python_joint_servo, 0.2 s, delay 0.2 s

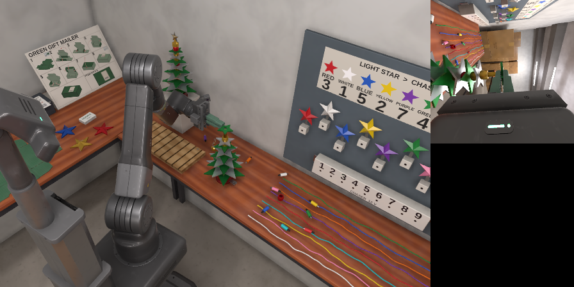R joints -22 46 96 -65 108 -124, 506 -57 265, -15 -99 0, 0 0 100, 4. Torso joints 427. Base. Camera -365 -581 1112, 62 39 -68, 53 -85 0
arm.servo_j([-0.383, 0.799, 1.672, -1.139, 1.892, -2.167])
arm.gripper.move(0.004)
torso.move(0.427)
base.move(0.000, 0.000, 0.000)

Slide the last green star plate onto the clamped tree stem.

arm.servo_j([-0.384, 0.821, 1.673, -1.131, 1.882, -2.146])
arm.gripper.move(0.000)
